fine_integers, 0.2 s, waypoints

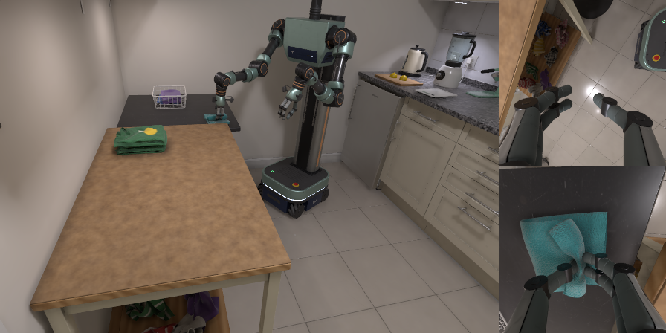R 623 -180 -3, 0 -17 -99, 39 91 -16, 2, tips 0 -12 145, 12 7 147, -12 8 146. L 519 255 117, 27 -14 -95, -96 0 -27, 31, tips 0 24 145, 12 -24 146, -12 -23 146. Base. Camera 1629 1168 632, -60 -62 -50, -74 67 5
62287,-17966,-281,6227,30349,-2623,243,0,-1214,14546,1152,707,14654,-1151,771,14622,51920,25518,11688,-21099,21487,-4432,3060,0,2432,14540,1151,-2356,14646,-1151,-2321,14640,0,0,0

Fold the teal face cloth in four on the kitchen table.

62295,-18058,-301,6201,30306,-2844,3171,0,-2437,14520,1151,2248,14646,-1151,2302,14628,51926,25446,11666,-21101,21488,-4434,3109,0,2455,14537,1151,-2405,14657,-1151,-2307,14632,35,-37,-9
